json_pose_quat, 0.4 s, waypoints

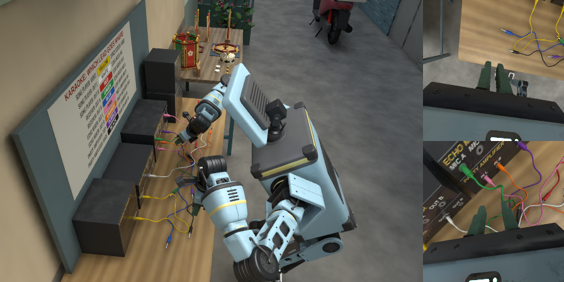R 557 -218 931, 54 -33 -78, -53 -85 -1, 30. L 406 326 1058, 24 0 -97, 1 -100 0, 12. Base. Camera 312 1086 1934, 5 -80 -60, -99 -10 4
{"right": {"position": [0.557, -0.218, 0.931], "rotation": [0.087, 0.905, -0.264, 0.322], "gripper": 0.030}, "left": {"position": [0.406, 0.326, 1.058], "rotation": [0.000, -0.993, -0.003, -0.118], "gripper": 0.012}, "base": [0.000, 0.000, 0.000]}

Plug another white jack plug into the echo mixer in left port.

{"right": {"position": [0.516, -0.376, 0.923], "rotation": [0.158, 0.821, -0.465, 0.290]}}
